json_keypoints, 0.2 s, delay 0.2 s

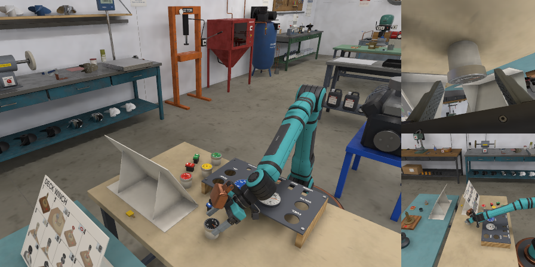R 841 -41 902, 60 -48 -64, 62 79 0, 83. Base. Camera 1383 393 1603, -67 -60 -44, -66 75 -1
{"arm": {"points": [769.0, 16.2, 978.5, 809.6, -81.5, 902.0, 873.0, -0.9, 901.6]}, "base": [0.0, 0.0, 0.000]}

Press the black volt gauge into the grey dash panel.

{"arm": {"points": [769.2, 15.5, 976.8, 822.1, -66.3, 900.1, 860.8, -17.2, 899.9]}}
